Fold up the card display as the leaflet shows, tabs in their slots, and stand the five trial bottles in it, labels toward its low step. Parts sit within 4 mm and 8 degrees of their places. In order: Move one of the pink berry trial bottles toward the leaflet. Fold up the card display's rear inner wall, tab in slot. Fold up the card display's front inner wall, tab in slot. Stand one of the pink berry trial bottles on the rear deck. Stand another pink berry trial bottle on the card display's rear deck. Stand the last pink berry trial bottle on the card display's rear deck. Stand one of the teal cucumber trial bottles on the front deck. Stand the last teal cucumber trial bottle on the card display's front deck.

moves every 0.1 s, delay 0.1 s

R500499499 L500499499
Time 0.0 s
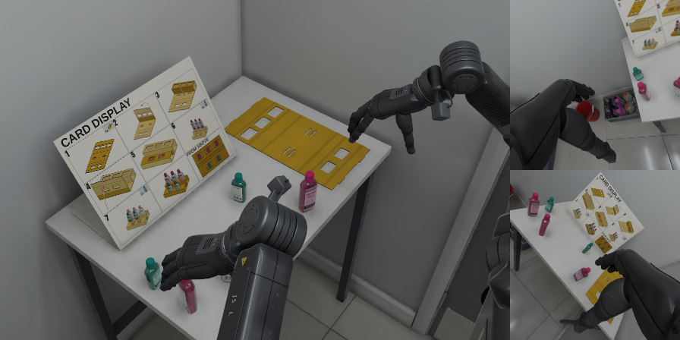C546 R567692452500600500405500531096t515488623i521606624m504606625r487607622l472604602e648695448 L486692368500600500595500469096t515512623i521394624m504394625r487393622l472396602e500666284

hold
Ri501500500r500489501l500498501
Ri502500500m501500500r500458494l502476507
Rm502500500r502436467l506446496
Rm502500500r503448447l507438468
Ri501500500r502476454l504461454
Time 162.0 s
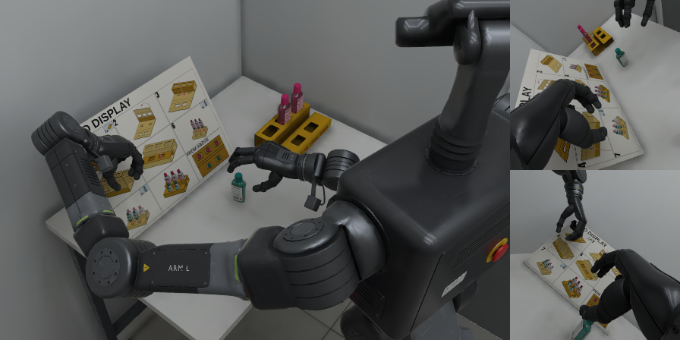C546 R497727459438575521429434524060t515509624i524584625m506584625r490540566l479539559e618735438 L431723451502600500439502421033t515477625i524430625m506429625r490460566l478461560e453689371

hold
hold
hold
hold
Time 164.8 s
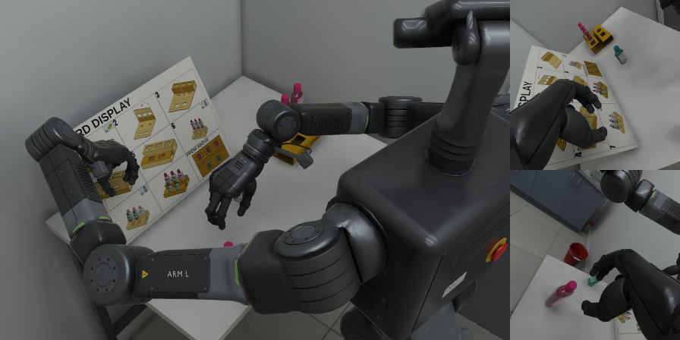C546 R491724428485598486431480431044t515517624i524576625m506576626r491540566l479539560e583701482 L430723449502600500439501420033t515477625i524430625m506429625r490460566l478461560e453689368

R498499489506482495500
R498499489506482495500
R498501490506483496500
R499502492507483497500
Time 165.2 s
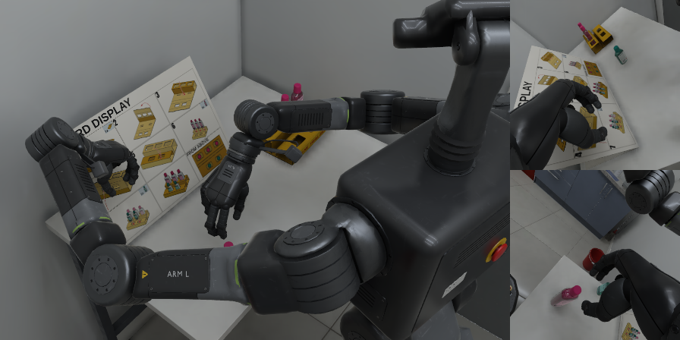C546 R490724424495600491449490414044t515517624i524576625m506576626r491540566l479539560e573696480 L430723449502600500439501420033t515477625i524430625m506429625r490460566l478461560e453689368

R500507493507484497500
R500510495506487498500
R501509497503493499500
hold
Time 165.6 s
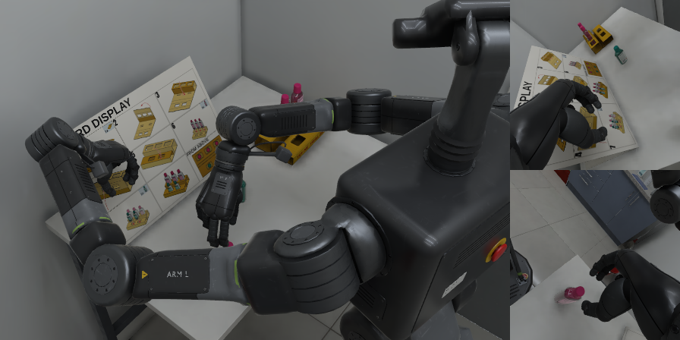C546 R489728422500600500467500406044t515517624i524576625m506576626r491540566l479539560e564692476 L430723449502600500439501420033t515477625i524430625m506429625r490460566l478461560e453689368

hold
R502498500500500500500
hold
hold
hold
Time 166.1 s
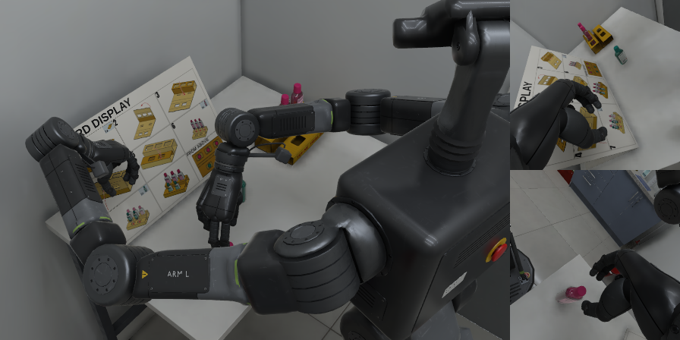C546 R489728421500600500468500405044t515517624i524576625m506576626r491540566l479539560e564692476 L430723449502600500439501420033t515477625i524430625m506429625r490460566l478461560e453689368

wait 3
R502508499
R503518499
R503524499
R502522500
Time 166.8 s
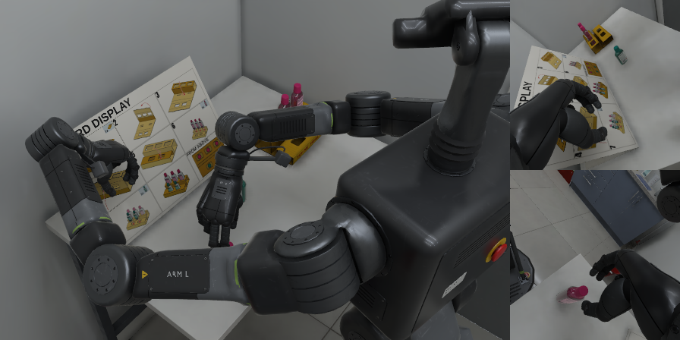C546 R490731421500600500468500405044t515517624i524576625m506576626r491540566l479539560e564694475 L430723449502600500439501420033t515477625i524430625m506429625r490460566l478461560e453689368

R502516499
R502510499
hold
R501501500
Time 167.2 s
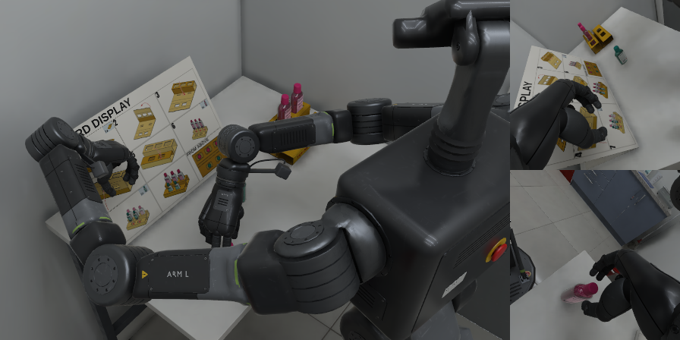C546 R490739421500600500468500405044t515517624i524576625m506576626r491540566l479539560e566697474 L430723449502600500439501420033t515477625i524430625m506429625r490460566l478461560e453689368

hold
Rt500505500i500495500m500494500
hold
Rt500505500i500495500
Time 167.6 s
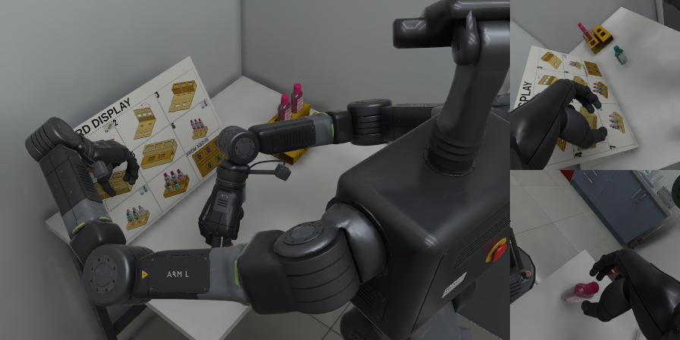C546 R490739421500600500468500405043t515518624i524576625m506576626r491540566l479539560e566698474 L430723449502600500439501420033t515477625i524430625m506429625r490460566l478461560e453689368

Rt500504500i500495500m500494500
Rt500504500i500495500m500494500
Rt500504500i500495500m500494500
Rt500504500i500495500m500494500
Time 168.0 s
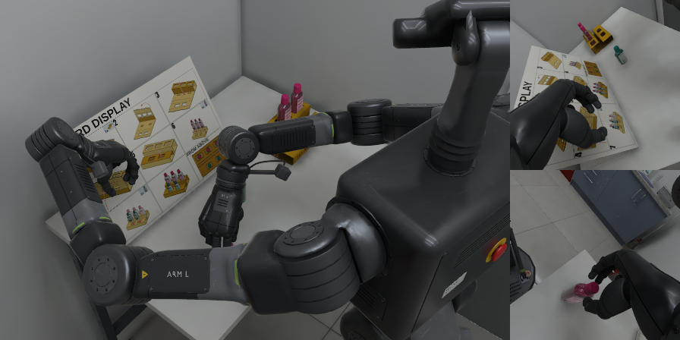C546 R490739421500600500468500405030t515523624i524569626m506567626r491540566l479539560e566698474 L430723449502600500439501420033t515477625i524430625m506429625r490460566l478461560e453689368

Rt500504500i500495500m500494500
Rt500504500i500494500m500494500
Rt500505500i500494500m500494500
Rt501500500i500494500m500499499
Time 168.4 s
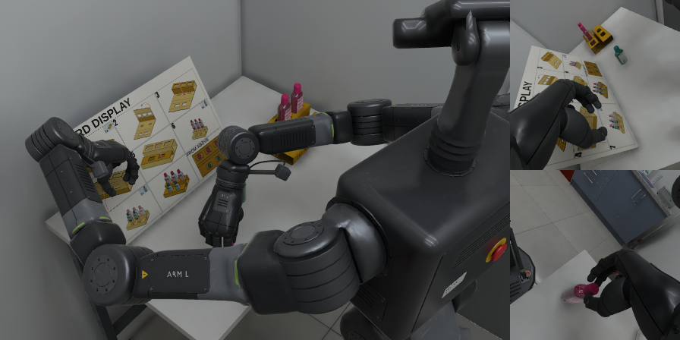C546 R490739421500600500468500405019t515528624i524562626m506561626r491540566l479539560e566698474 L430723449502600500439501420033t515477625i524430625m506429625r490460566l478461560e453689368

Ri500494500
Rt500504499i500499499m500497498
Rt500510498i499498499m500494499r500500499l500500499
Rt500511498m500495499r500500497l501500497
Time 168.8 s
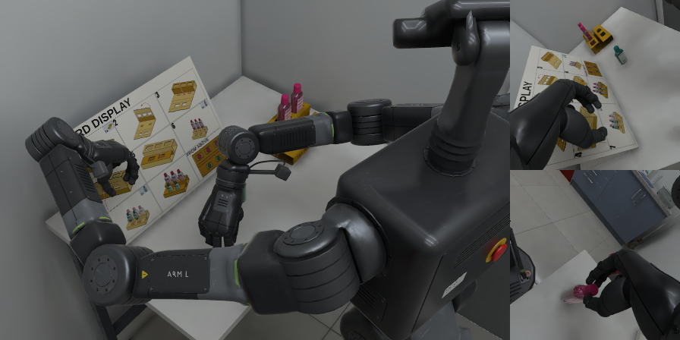C546 R490739421500600500468500405017t515527625i524558626m506560625r491540566l479539560e566697474 L430723449502600500439501420033t515477625i524430625m506429625r490460566l478461560e453689368

Ri499497499m500495499
Rt501510498i499496499m500494498r500500497
Ri499495498r499500497l501500497
hold
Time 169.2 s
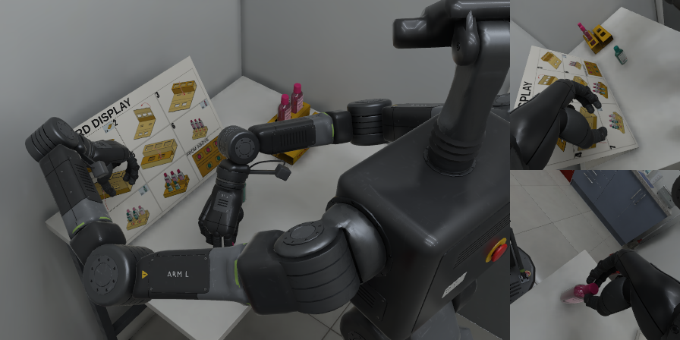C546 R490739421500600500468500405015t515529625i524559626m506559626r491540563l479539557e566697474 L430723449502600500439501420033t515477625i524430625m506429625r490460566l478461560e453689368

Rm499494497r500500497
Ri500496499r500501497l500500498
R501496501
R498480506500501500500
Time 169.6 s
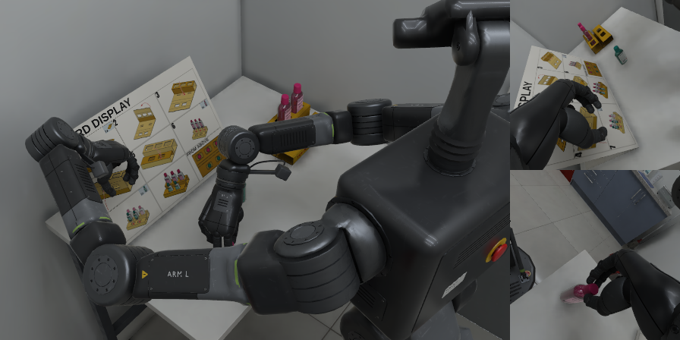C546 R490739421500600500468500405015t515529625i524558625m506558626r490540560l479539554e566697474 L430723449502600500439501420033t515477625i524430625m506429625r490460566l478461560e453689368

R495462512500503500500t500510498i499497499r500501498l500501499
R493458517500509500500t500510497l500501499e497478513
R492466520500515500500l500501499
R492472524500520500500t500511497i499496498m500493497r499501499l500501499
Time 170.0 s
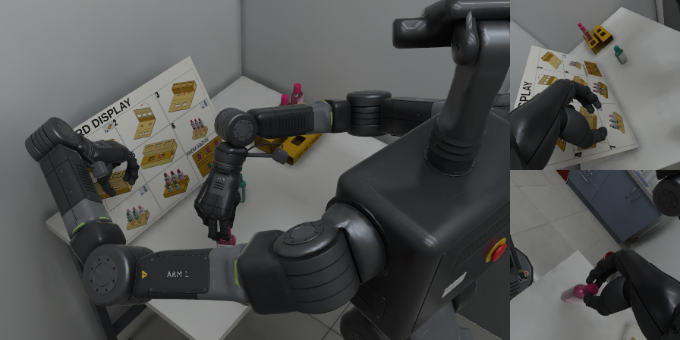C546 R488728425500600500463500407015t515529625i524558626m506559626r490541558l479540553e565692477 L430723449502600500439501420033t515477625i524430625m506429625r490460566l478461560e453689368

R491474527500521500500t500512497i499495498l500501499
R491476531500521500500t500513497l500501499
R492479534500520500500r500501499
R492481537500520501500m500492497
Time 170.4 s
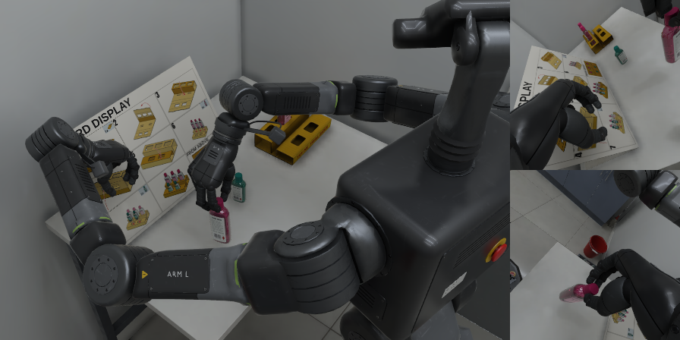C546 R483718436500600500439500421014t515529625i524558625m506559626r490542557l478541552e567687482 L430723449502600500439501420033t515477625i524430625m506429625r490460566l478461560e452689368

R493483540500520501500
R495486543500520500500
R496488546501520500500
R498492547501520500500
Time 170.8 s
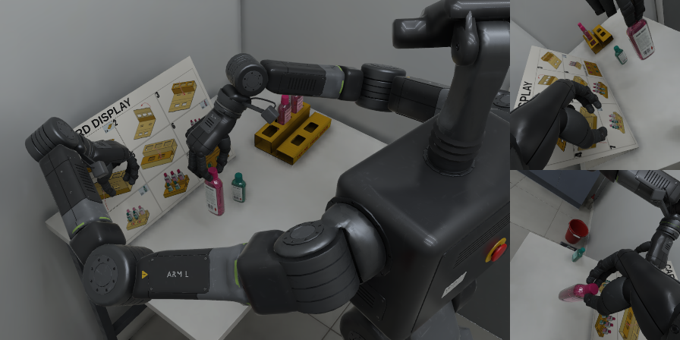C546 R480712452500600499419500441014t515529625i524558625m507559626r490543556l478542551e571683486 L430723449502600500439501420033t515477625i524430625m506429625r490460566l478461560e452689368

R500494549500521500500
R503497550500521500500e514492510
R505499550500520501500
R508501552501520500500
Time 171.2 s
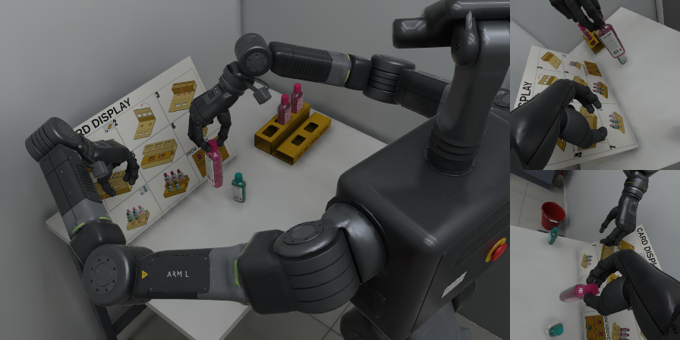C546 R479710471500600499406500466014t515529625i524558625m507559626r490543556l478542551e576680490 L430723449502600500439501420033t515477625i524430625m506429625r490460566l478461560e452689368

R511504551500520500500
R514506551500520500500
R516508550500520500500
R519509550501521500500
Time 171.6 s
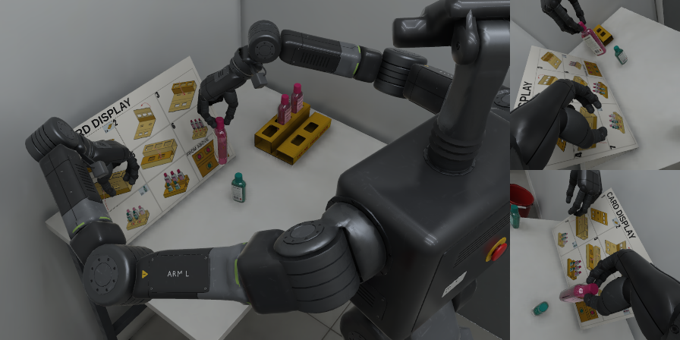C546 R482712492500600499400500494014t515529625i524558625m507559626r490543556l478542551e582679493 L430723449502600500439501420033t515477625i524430625m506429625r490460566l478461560e452689368

R521508547501521500500m499491496
R525509545501520500500
R526509542500520500500
R528509538500520500500
